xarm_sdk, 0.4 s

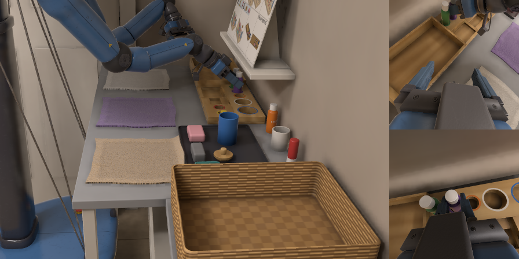R 696 115 63, 77 0 -63, 0 -100 0, 30. L 521 323 126, 36 -56 -74, -84 -54 0, 94. Base. Camera 361 -1495 624, 10 90 -42, 99 -9 4
right.set_servo_cartesian([696.1, 115.4, 62.7, 179.9, -50.7, 0.2])
right.set_gripper_position(272)
left.set_servo_cartesian([520.7, 323.2, 126.4, -179.7, -41.8, -57.7])
left.set_gripper_position(850)
base.move(0.0, 0.0, 0.0)

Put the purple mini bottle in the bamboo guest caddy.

right.set_servo_cartesian([695.3, 115.6, 60.4, 179.9, -50.9, 0.2])
right.set_gripper_position(408)
left.set_servo_cartesian([520.7, 323.1, 126.5, -179.7, -41.9, -57.7])
base.move(-0.1, 0.1, 0.0)
